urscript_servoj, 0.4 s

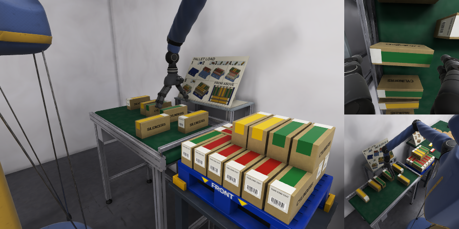R joints 79 59 -110 102 -62 -12 -20, 655 -436 105, 0 0 -100, -88 47 0, 152, tips 0 -108 166, 15 106 168, -15 106 168. Torso joints 915. Base. Camera -343 -879 372, 87 39 -30, 41 -91 -2
servoj([1.3854, 1.0262, -1.9273, 1.7843, -1.0797, -0.2047, -0.3506])
rq_move(0)
set_thumb([0.000, -0.108, 0.166])
set_index([0.015, 0.106, 0.168])
set_middle([-0.015, 0.106, 0.168])
set_torso([0.915])
set_base([0.000, 0.000, 0.0000])

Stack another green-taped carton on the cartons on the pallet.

servoj([1.3385, 1.0053, -1.9318, 1.7441, -1.0372, -0.2268, -0.3728])
set_base([0.000, 0.000, 0.0002])
